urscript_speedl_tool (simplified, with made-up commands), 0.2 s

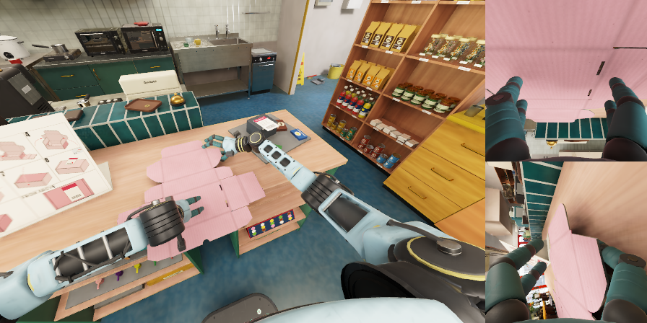R -142 472 543, -92 34 20, 35 93 5, 58, tips 19 -37 131, 19 37 131, -19 37 131, -19 -37 131. L -205 487 258, -22 81 54, -92 0 -38, 112, tips 18 65 132, 19 -66 131, -19 -66 131, -19 66 131. Base. Head -20 45. Camera 1387, 0 71 70, 100 0 0

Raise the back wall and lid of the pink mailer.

right: speedl(in_tool([0.000, 0.000, 0.000, 0.00, 0.00, 0.00]), a=5)
right: rq_move(122)
right: set_thumb([0.000, 0.000, 0.000])
right: set_index([0.000, 0.000, 0.000])
right: set_middle([0.000, 0.000, 0.000])
right: set_ring([0.000, 0.000, 0.000])
left: speedl(in_tool([-0.055, -0.003, 0.055, -0.01, -0.58, 0.00]), a=5)
left: rq_move(0)
left: set_thumb([0.000, 0.000, 0.000])
left: set_index([0.000, 0.000, 0.000])
left: set_middle([0.000, 0.000, 0.000])
left: set_ring([0.000, 0.000, 0.000])
set_base([0.000, 0.000, 0.00])
set_head([0.00, 0.00])
